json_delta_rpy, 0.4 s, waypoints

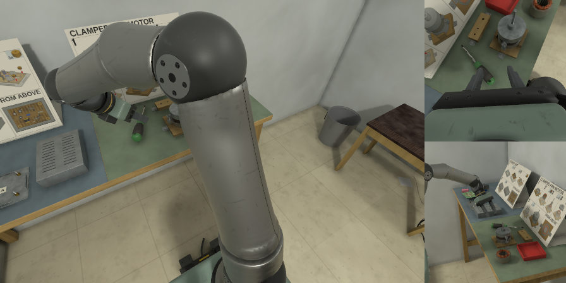R 551 76 114, 30 -53 -80, -87 -49 0, 54. Base. Camera 2 112 539, 59 -33 -74, -48 -88 0

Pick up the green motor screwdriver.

{"arm": {"position": {"x": 12.4, "y": 23.0, "z": -5.3}, "rotation": {"roll": -7.2, "pitch": -4.2, "yaw": 34.9}}, "base": {"forward": 0.2, "left": 0.0, "turn_left": 0.0}}
